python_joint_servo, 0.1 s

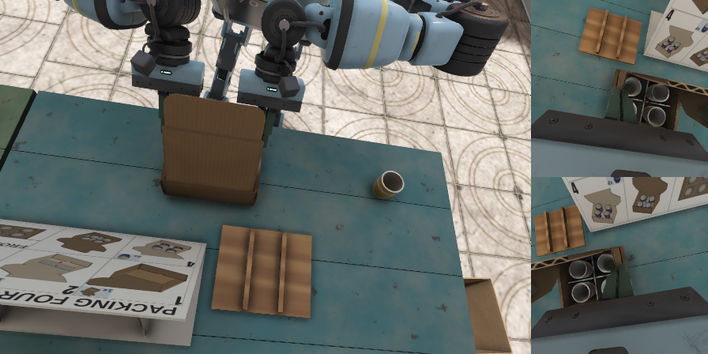R joints 131 27 -79 106 70 -91 67, 577 -70 167, 52 8 -85, 16 -99 0, 2. L joints 149 28 -98 111 80 -87 92, 550 101 169, 53 9 -85, 16 -99 0, 2. Torso joints 293. Base. Camera 879 104 697, -44 4 -90, -23 96 16
right.servo_j([2.294, 0.474, -1.373, 1.845, 1.224, -1.584, 1.175])
right.gripper.move(0.002)
left.servo_j([2.602, 0.488, -1.706, 1.935, 1.390, -1.518, 1.606])
left.gripper.move(0.002)
torso.move(0.293)
base.move(0.000, 0.000, 0.000)

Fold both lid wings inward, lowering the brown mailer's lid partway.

right.servo_j([2.268, 0.540, -1.436, 2.060, 1.013, -1.533, 1.337])
right.gripper.move(0.000)
left.servo_j([2.610, 0.474, -1.780, 2.121, 1.164, -1.538, 1.824])
left.gripper.move(0.000)
